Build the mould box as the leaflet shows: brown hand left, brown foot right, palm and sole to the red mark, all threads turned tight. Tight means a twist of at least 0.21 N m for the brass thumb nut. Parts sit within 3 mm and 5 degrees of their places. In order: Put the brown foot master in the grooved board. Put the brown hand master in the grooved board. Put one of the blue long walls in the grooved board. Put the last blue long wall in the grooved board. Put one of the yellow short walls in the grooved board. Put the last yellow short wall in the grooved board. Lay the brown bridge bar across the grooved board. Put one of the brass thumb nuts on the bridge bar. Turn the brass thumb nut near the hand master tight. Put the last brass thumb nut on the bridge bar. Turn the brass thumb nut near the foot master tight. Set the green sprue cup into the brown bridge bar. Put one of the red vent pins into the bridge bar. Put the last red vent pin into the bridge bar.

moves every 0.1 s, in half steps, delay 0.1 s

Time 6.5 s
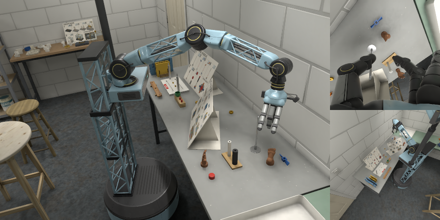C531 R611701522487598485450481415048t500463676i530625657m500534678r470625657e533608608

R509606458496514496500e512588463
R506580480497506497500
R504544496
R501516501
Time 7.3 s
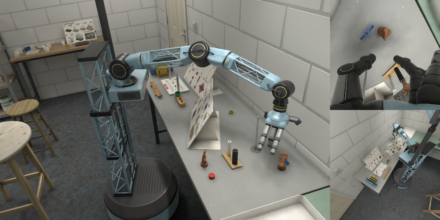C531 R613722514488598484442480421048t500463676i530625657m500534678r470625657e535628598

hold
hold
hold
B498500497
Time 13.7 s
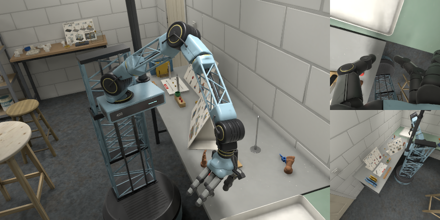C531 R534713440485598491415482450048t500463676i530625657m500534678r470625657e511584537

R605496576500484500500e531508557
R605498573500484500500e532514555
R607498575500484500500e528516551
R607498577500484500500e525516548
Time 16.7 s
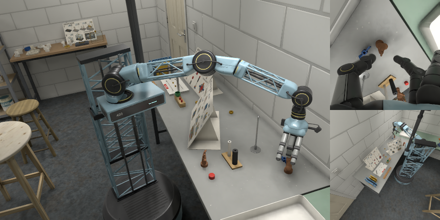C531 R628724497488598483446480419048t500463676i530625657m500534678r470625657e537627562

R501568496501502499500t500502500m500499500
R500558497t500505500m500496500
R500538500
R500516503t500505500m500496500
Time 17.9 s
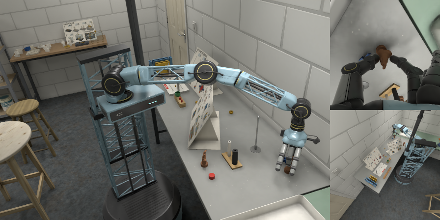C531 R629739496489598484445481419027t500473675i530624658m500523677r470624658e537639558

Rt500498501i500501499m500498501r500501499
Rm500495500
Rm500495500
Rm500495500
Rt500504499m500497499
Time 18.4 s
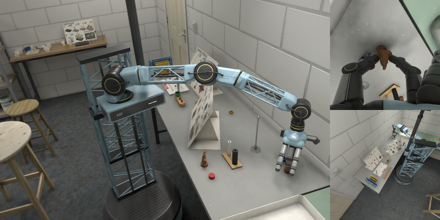C531 R629739496489598484445481419024t500472676i530625657m500520678r470625657e537639558

Rt500509498i500495505m500490496r500495505
R499490501t500508498i500493506m500492496r500493506
R499470501t500508498i500493506m500491497r500493506
R496456501500498500500i500492506m500490497r500492506
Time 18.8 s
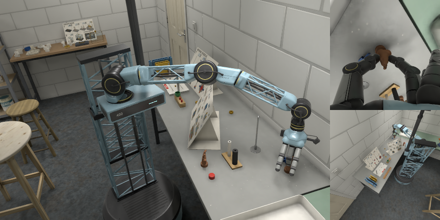C531 R629738497489598484445481419020t500475676i530620661m500517677r470620661e537638558

R493456501500496500500t500509497i500492506m500488496r500492506
R483452505500492500500t500509497i500492506m500487495r500492506e500446534
R469438511501486501500t500511496i500492505m500485494r500492505e495420549
R455424517501482501500t500513495i500492505m500482492r500492505
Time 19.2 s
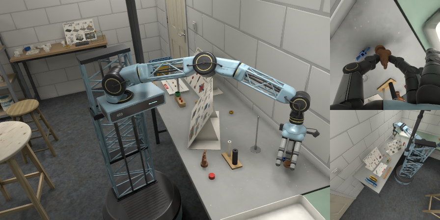C531 R626728497490598484449481416019t500475676i530611668m500517677r470611668e537629562

R445424521503478500500t500514495i500493504m500480491r500493504
R439430523503474500500i500493504r500493504e474394562
R437432531503470500500t500514495i500494503r500494503e468400562
R435430533501468501500i500495502r500495502
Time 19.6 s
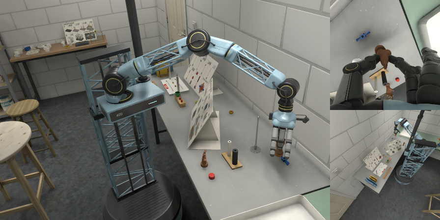C531 R614712502494599484465483408018t500476675i530602673m500517677r470602673e532604574

R430430535503466503500
R429432542504464501500i500496502r500496502
R432436550503462500500
R432436553501460501500
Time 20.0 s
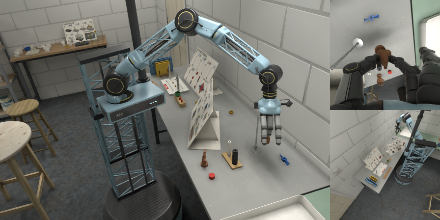C531 R599698511498599486491485401018t500476675i530597675m500517677r470597675e520580583

R432434559501458501500
R434436564501456501500
R437436573500456500500
R440436579500454500500e409422527
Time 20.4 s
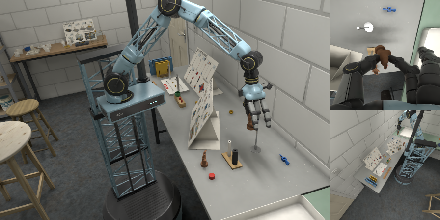C531 R585684524504599486523486404018t500476675i530595676m500517677r470595676e502559589

R443436587500452500500
R448438596499450501500
R454442601497448500500
R459448604497450500500
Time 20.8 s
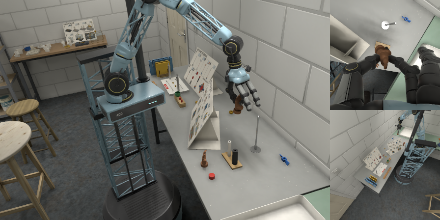C531 R572671544510599487557484419018t500476675i530595676m500517677r470595676e480542594

R468456602497454500500
R477468590497462500500
R487484566497472500500
R494496542500482500500
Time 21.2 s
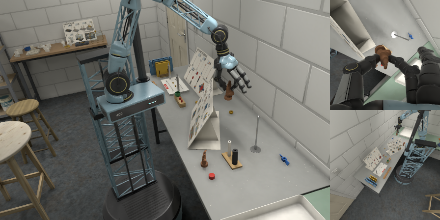C531 R566663564515598488579481442018t500476675i530595676m500517677r470595676e462533596

R497502517
hold
R500498500500500500500
hold
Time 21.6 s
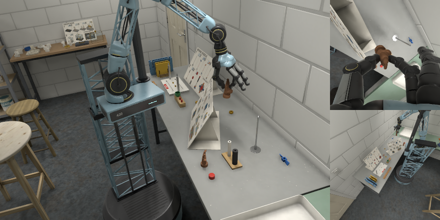C531 R565663568516598489582481446018t500476675i530595676m500517677r470595676e459532596

hold
hold
B499500501
B493500505
B483500512
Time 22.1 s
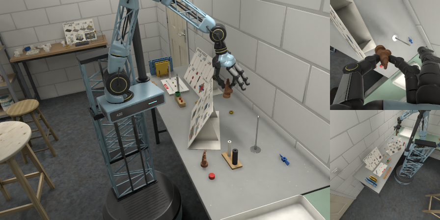C531 R566663568516598489582481446018t500476675i530595676m500517677r470595676e459532597

B472500519
R497498506 B461499526
B453499532
R499498504 B446498536
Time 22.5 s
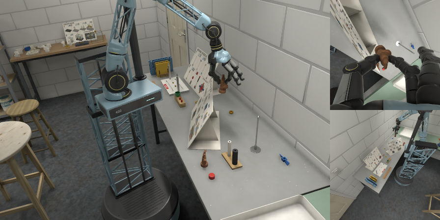C531 R561663587517598490585481451018t500476675i530595676m500517677r470595676e454532609

B440498541
R497498503 B436498543
B434497545
B434497546
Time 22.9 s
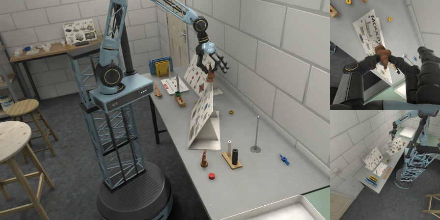C531 R548663627518598492590481462018t500476675i530595676m500517677r470595676e439532636

B435497542
B439498539
B445498536
B453498532
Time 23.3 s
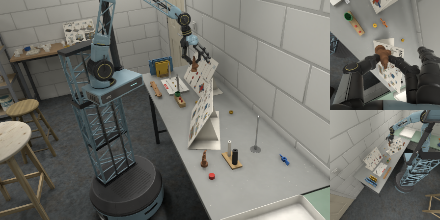C531 R528663669519598494595480474018t500476675i530595676m500517677r470595676e418532663

B461499526
B471499518
B482499512
R503500494 B493500506
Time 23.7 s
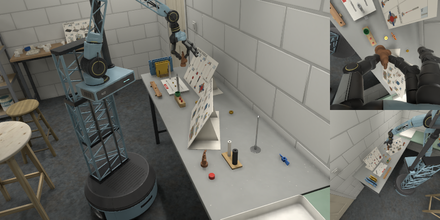C531 R513663694519598496596480482018t500476675i530595676m500517677r470595676e404532679

B500500509
B505500521
R499498504 B508500536
B511500548
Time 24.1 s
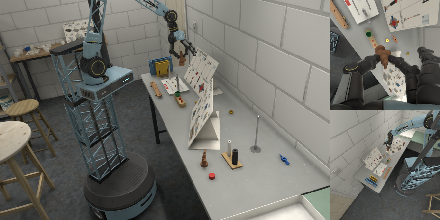C531 R511663699519598497597481485018t500476675i530595676m500517677r470595676e403532681

R500500503 B513500558
R499500501 B515500565
B515501569
Rt500515495i500499500m500481492r500499500 B515501569
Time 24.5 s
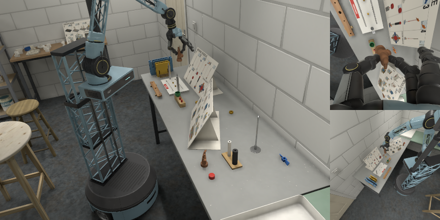C531 R508663722519598500598481501018t500476675i530595676m500517677r470595676e404532686

B515501564
B513500557
B511500548
R499498499 B508500536
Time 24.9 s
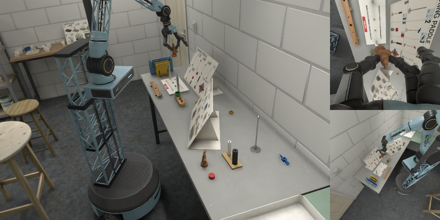C531 R499663747519598504596481520018t500476675i530594677m500517677r470594677e404532692

B505500522
R501498496
R501498496
hold
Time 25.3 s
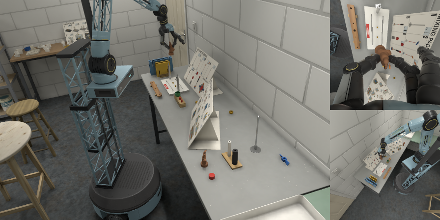C531 R494663756519598505594481527018t500476675i530594677m500517677r470594677e403532694

hold
R500500500
hold
hold
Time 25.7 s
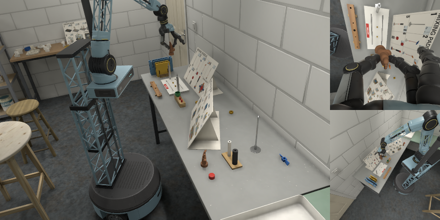C531 R495663755519598505594481527018t500476675i530594677m500517677r470594677e404532694

hold
R500528500
R500562500
R501594501
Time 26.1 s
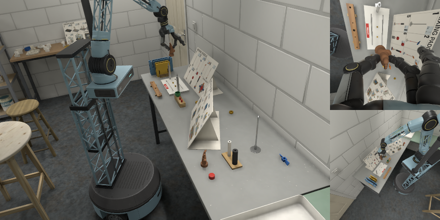C531 R494667755519598505594481527018t500476675i530594676m500517677r470594676e404533695

R504612501
R500622500500502500500
R500624500
R499624501
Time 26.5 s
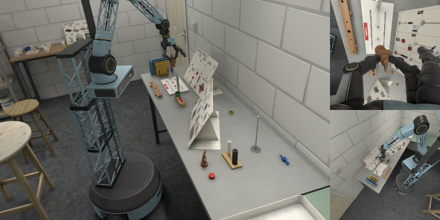C531 R495692756518598504595481526018t500476675i530594676m500517677r470594676e413540707

R503622500
R501616499
R500604500503502500500
R499576499
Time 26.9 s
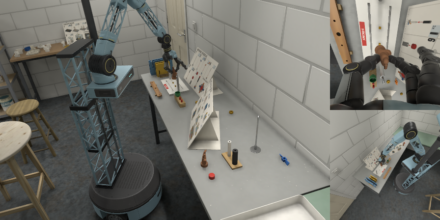C531 R495718756518598504595481526018t500476675i530594676m500517677r470594676e426552721

R499550499
R499534499501500499500
R500528500
R500516500
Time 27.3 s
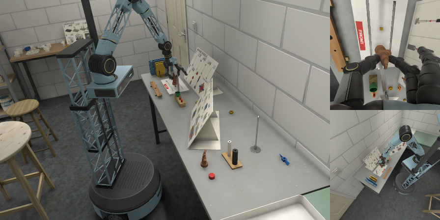C531 R495729756518598505595481525018t500476675i530594676m500517677r470594676e433560726

hold
hold
hold
hold
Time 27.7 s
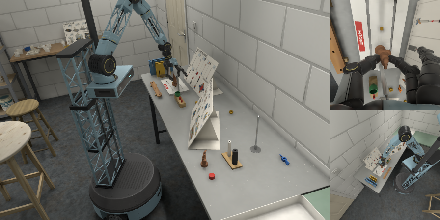C531 R495731756519598505595481525018t500476675i530594676m500517677r470594676e434561727

hold
hold
R500498500501506496500
R500498500503512492500
R497496500504514490500
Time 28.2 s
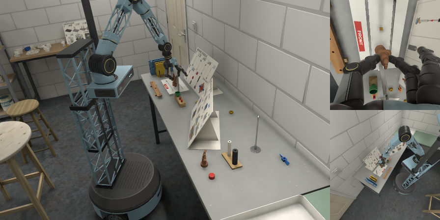C531 R495731756520598505595480524018t500476675i530594676m500517677r470594676e434561727

R499496499503512492500
R500498500500506494500
R499500499500502497500
hold
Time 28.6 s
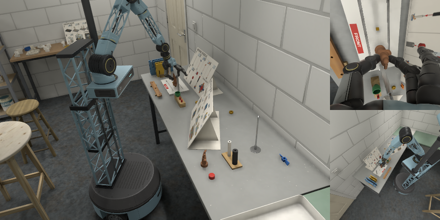C531 R495730756526596505595474515018t500476675i530594676m500517677r470594676e429561731

R501498499
hold
hold
hold
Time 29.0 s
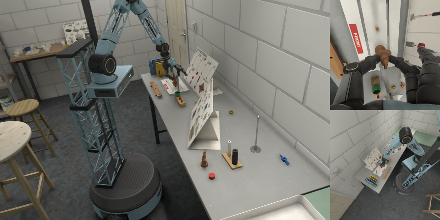C531 R495730756526596505595473515018t500476675i530594676m500517677r470594676e429561731

hold
R499502499500502500500
R497504500
R499506501
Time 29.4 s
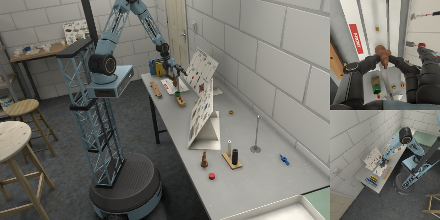C531 R495731756526596505595473515018t500476675i530594676m500517677r470594676e428561731

R500508500
R501508499
R499508499
R499510499
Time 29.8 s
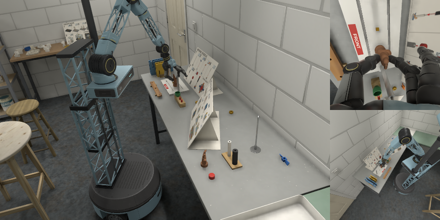C531 R495732756526596505595473514018t500476675i530594676m500517677r470594676e429562732

R500510500
R500510500
R499508499
Rm500482493
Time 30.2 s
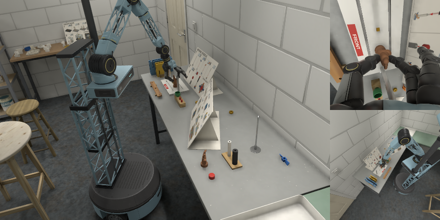C531 R495735756526596505595473514018t500476675i530594676m500517677r470594676e430564733

R500500500
hold
Rm500480493
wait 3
R500500500t500508497m500489496
R500498500t500501500m500499500
Rt500499500m500501500
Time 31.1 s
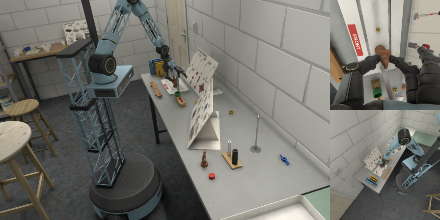C531 R495734757526596505595473514018t500476675i530594676m500518678r470594676e430564733

hold
Rt500499500m500500499
Rt500499500m500501500
Rt500495500m500504500
Rt500490500i500515492m500511500r500515492
Rt500488500i500517491m500513500r500517491
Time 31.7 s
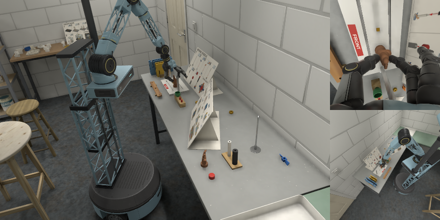C531 R495734757526596505595473514024t500473676i530594676m500520678r470594676e430564733

Rt500492500i500517490r500517490
Rt500497500i500516489r500516489
R500494497t500503500i500515489m500499500r500515489
R499464499t500503499i500510492m500495499r500510492
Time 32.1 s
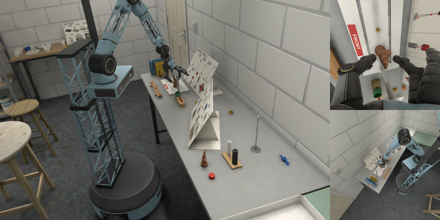C531 R495734757526596505595473515046t500463676i530614665m500533678r470614665e430564733

R499432499t500506499i500500499m500489498r500500499
R497426497t500502500i500502498m500499500r500502498
R500436494500502500500
R502444487501506501500m500505501
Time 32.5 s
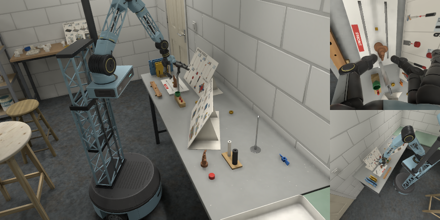C531 R495723756526596505595473514035t500468675i530621659m500526677r470621659e424556728

R499444470503512503500
R495438435504526504500
R491430402507538504500
R490436378508548506500
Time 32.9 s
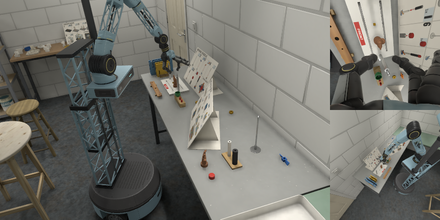C531 R495710749525597505597474503040t500467676i530625657m500530678r470625657e418547718

R491446363510554507500
R496460359510556507500
R496468356508556509500
R497472354508558509500
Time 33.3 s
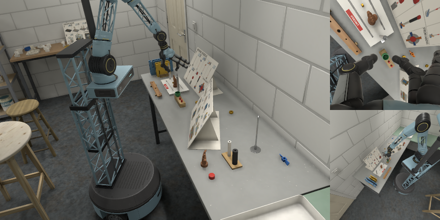C531 R493698720523597504591480464040t500467676i530625657m500530678r470625657e412536700

R501476353507560507500
R504482353506560506500
R504486353506560506500e505492462
R507488350506560506500e513496470
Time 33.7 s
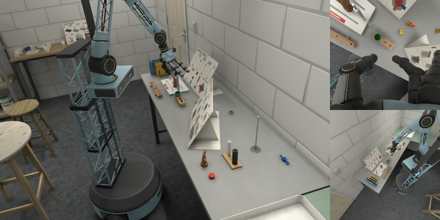C531 R492692689519598502568488427040t500467676i530625657m500530678r470625657e411531685

R510490350506560506500e523500478
R514494352506560506500e534506483
R516496350504562504500e547512491
R517498349503562506500
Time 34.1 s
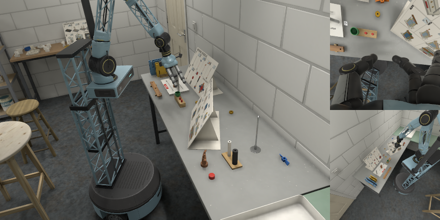C531 R494690657515599501529496404040t500467676i530625657m500530678r470625657e415531678

R520498352501560504500
R523502352501560504500
R524504353503562503500
R527506353501560501500
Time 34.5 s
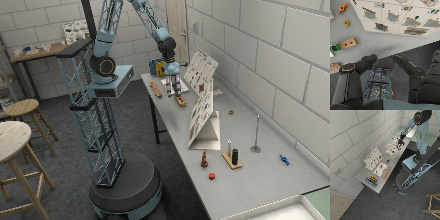C531 R498690625511599498483500401040t500467676i530625657m500530678r470625657e430535676

R528508355500560503500e603556483
R530508356500560503500e608564478
R534510357499560501500e606570466
R535514356500560500500e602576453
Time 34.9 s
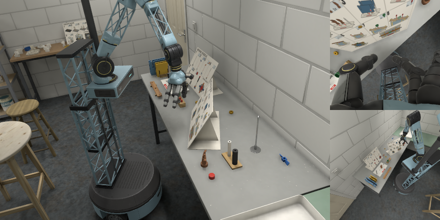C531 R504691593507600496441501420040t500467676i530625657m500530678r470625657e453547671

R535518356500560500500
R538520359497558500500
R541522362497558500500
R542526363497558497500
